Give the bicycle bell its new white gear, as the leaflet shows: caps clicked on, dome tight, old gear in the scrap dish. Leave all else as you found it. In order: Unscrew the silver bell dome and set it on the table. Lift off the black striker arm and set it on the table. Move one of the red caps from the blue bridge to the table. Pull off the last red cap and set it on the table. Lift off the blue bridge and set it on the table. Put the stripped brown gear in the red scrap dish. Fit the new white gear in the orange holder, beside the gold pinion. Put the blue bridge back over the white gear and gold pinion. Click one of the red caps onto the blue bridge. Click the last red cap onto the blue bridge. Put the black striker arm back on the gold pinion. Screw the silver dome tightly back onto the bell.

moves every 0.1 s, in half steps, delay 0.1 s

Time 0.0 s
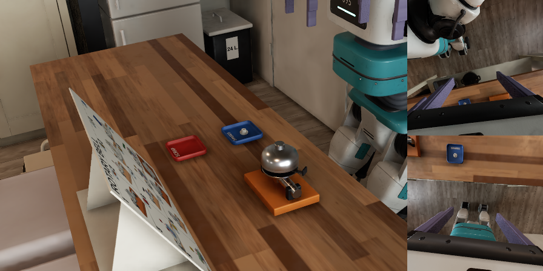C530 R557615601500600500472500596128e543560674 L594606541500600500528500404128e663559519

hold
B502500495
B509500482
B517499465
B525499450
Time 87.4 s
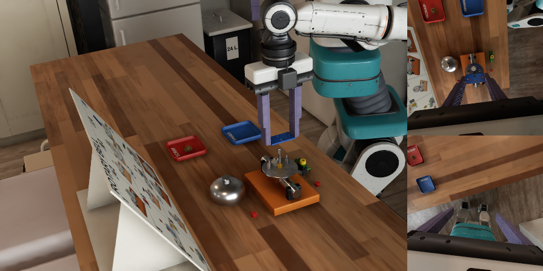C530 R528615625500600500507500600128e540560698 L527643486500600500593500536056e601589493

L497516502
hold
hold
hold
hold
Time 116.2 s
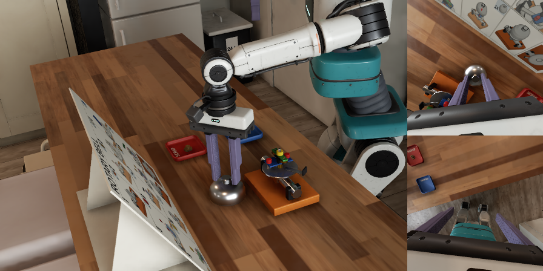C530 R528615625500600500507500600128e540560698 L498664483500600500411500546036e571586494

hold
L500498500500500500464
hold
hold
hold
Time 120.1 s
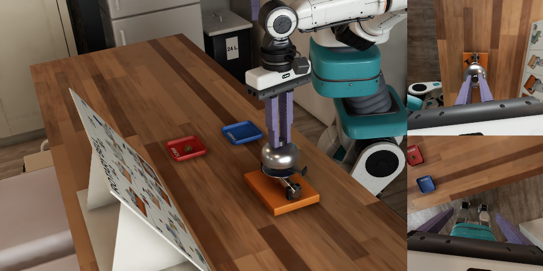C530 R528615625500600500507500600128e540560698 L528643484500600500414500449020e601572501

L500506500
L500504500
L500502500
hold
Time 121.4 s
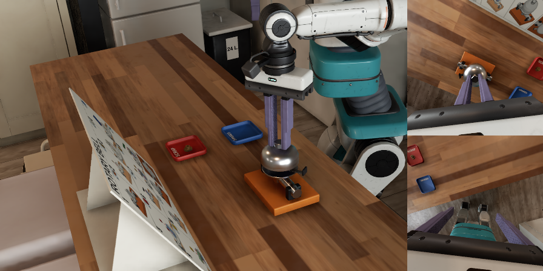C530 R528615625500600500507500600128e540560698 L528644484500600500431500572020e602583495

L502502499500608500500
L502502499500606500500
L502502499500606500500
L500502500500606500500
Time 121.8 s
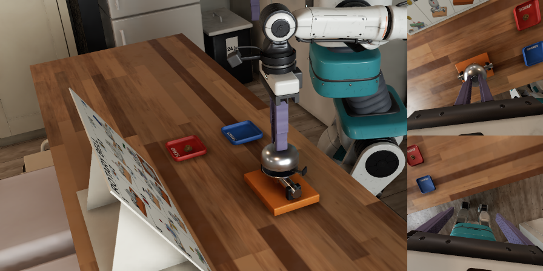C530 R528615625500600500507500600128e540560698 L528644484500600500505500600020e602588493

L500502500500606500500
L502502499500608500500
L502502499500608500500
L502502499500606500500
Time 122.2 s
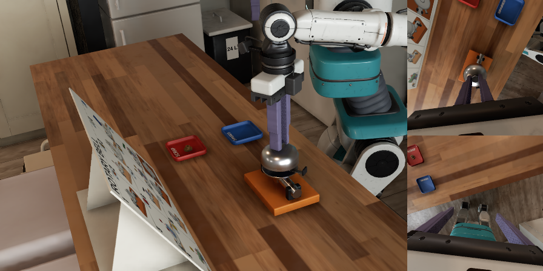C530 R528615625500600500507500600128e540560698 L528644484500600500576500565020e601591492

L502502499500606500500
L502502499500606500500
L502502499500608500500e503502500
L500502500500608500500
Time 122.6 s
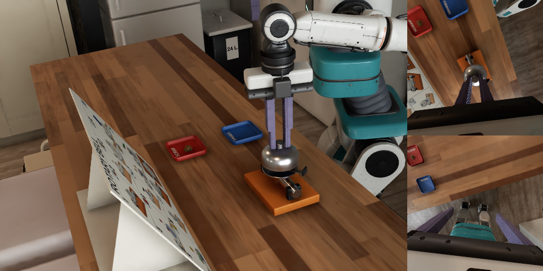C530 R528615625500600500507500600128e540560698 L528644484500600500599500490020e601593491

L500502500500606500500
L500502500500606500500
L502502499500608500500
L502502499500600500500
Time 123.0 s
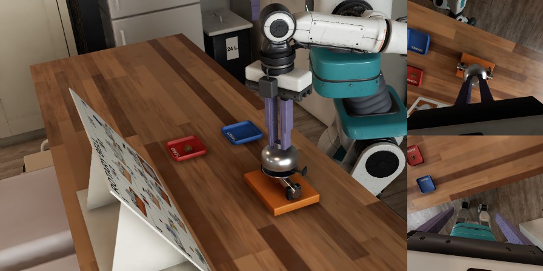C530 R528615625500600500507500600128e540560698 L528645484500600500561500421020e600595491

L500502500500562500500
hold
hold
hold
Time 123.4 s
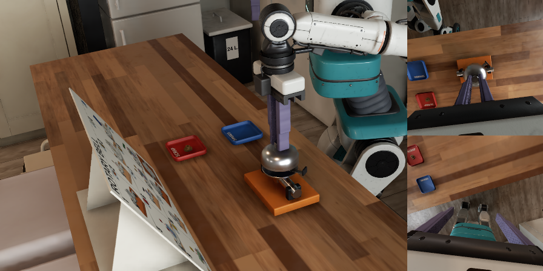C530 R528615625500600500507500600128e540560698 L528645484500600500537500407020e600596491

L500502500500500500510
hold
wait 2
L500498500501476502500
L500498500501434502500
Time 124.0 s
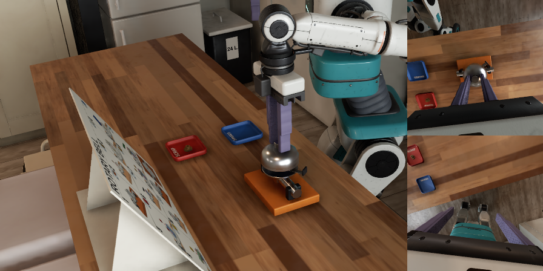C530 R528615625500600500507500600128e540560698 L528645484500600500539500408030e600596491

L500500500500406500500
L500500500500398500500
L500500500500396500500
L500500500500396500500
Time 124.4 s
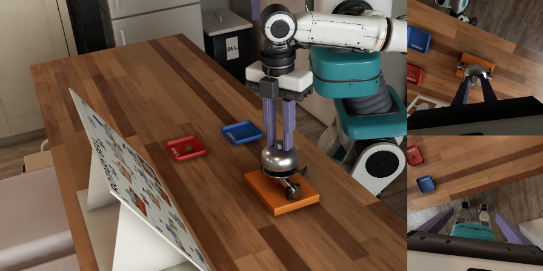C530 R528615625500600500507500600128e540560698 L528645484500600500589500454030e601592492

L500500500500396500500e501492502
L500500500500396500500
L500500500500396500500
L500500500500396500500
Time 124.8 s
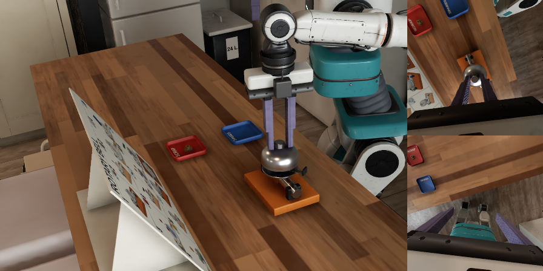C530 R528615625500600500507500600128e540560698 L528645484500600500595500530030e601590492

L500498500500396500500
L499498498501396502500
L500500500501398502500
L500500500500398500500
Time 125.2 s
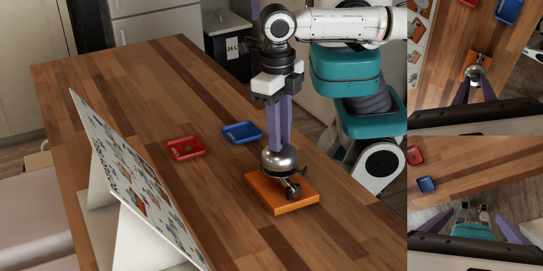C530 R528615625500600500507500600128e540560698 L528645484500600501546500589030e602585494

L500500500500396500500
L500500500500396500500
L500500500500396500500
L500500500500396500500e500478510
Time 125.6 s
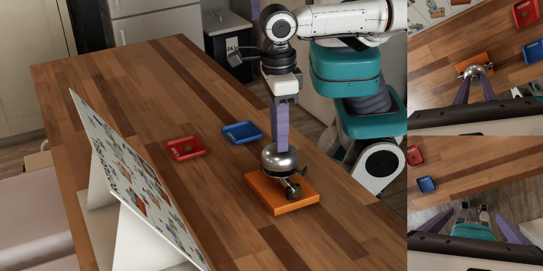C530 R528615625500600500507500600128e540560698 L528645484500600501469500595030e602580497

L500500500500398500500
L500500500500398500500
L498500501500396500500
L500500500500396500500
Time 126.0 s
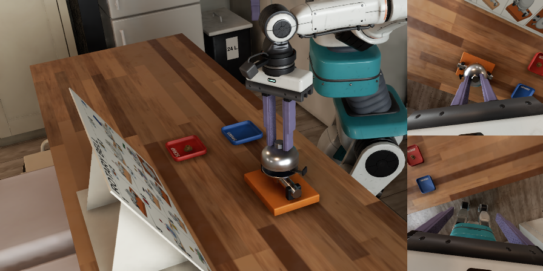C530 R528615625500600500507500600128e540560698 L528645484500600500411500546030e601574500

L500498500500396500500
L500498500500396500500
L500500500500398500500
L500500500500398500500
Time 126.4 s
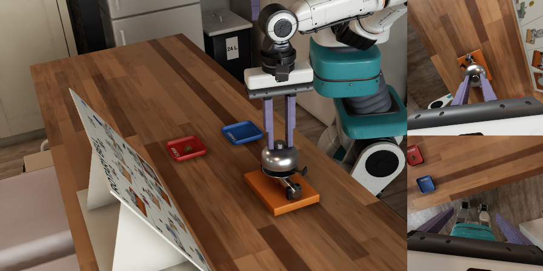C530 R528615625500600500507500600128e540560698 L528644484500600500405500469030e599566505

L500500500500396500500e490478517
L500500500500396500500e494490509
L500500500500420500500
L502500499500462500500
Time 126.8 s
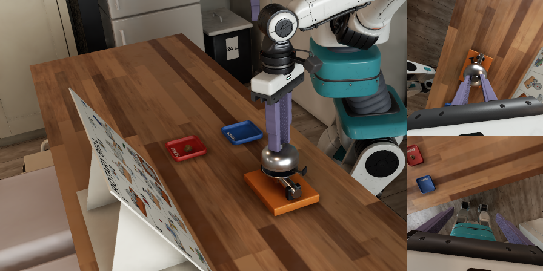C530 R528615625500600500507500600128e540560698 L528645484500600500452500412030e597561508

hold
L500500500
L500500500500502500470
hold
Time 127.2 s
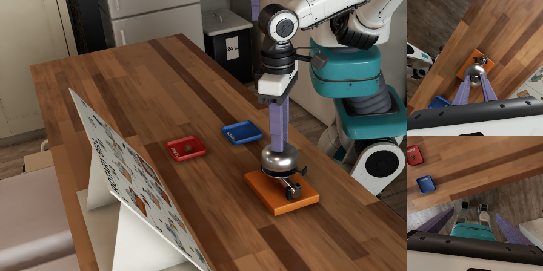C530 R528615625500600500507500600128e540560698 L528645484500600500461500408030e597561508

L500500500500500500500
hold
hold
hold
L500500500500524500500
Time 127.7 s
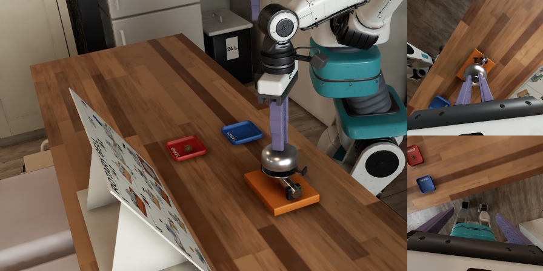C530 R528615625500600500507500600128e540560698 L528644484500600500461500408020e597561508

L500500500500566500500
L500500500500596500500
L500500500500606500500
L500500500500606500500
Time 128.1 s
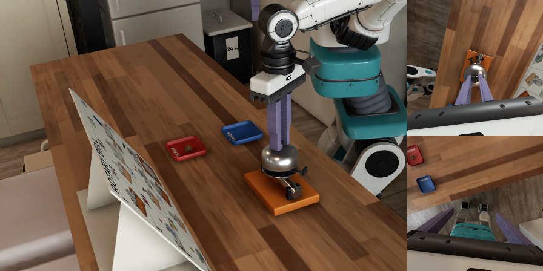C530 R528615625500600500507500600128e540560698 L528645484500600500420500441020e600567504

L500500500500606500500
L501500502500606500500
L501500502500606500500e506540478
L501500502500606500500
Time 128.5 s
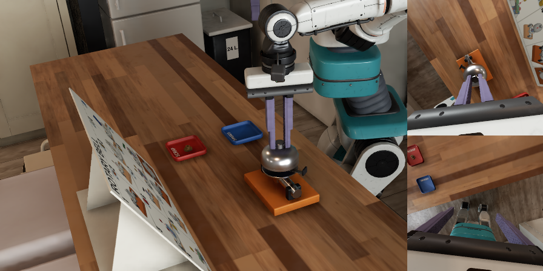C530 R528615625500600500507500600128e540560698 L528645484500600500401500517020e601575499

L501500502500606500500
L501500502500606500500
L501500502500606500500
L503500500500606500500
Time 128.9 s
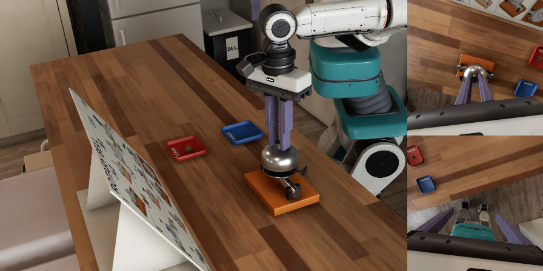C530 R528615625500600500507500600128e540560698 L528645484500600500444500583020e602582496

L503500500500606500500
L503500500500606500500
L503500500500606500500
L502500499500606500500
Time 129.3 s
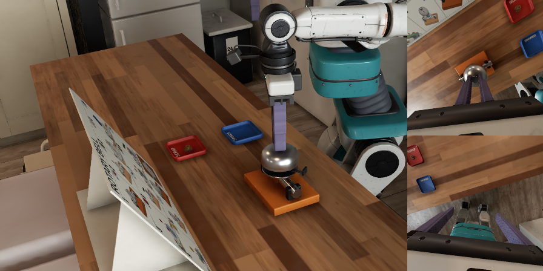C530 R528615625500600500507500600128e540560698 L527645484500600500521500598020e602587494

L502500499500604500500
L502500499500604500500
L502500499500606500500
L502500499500606500500
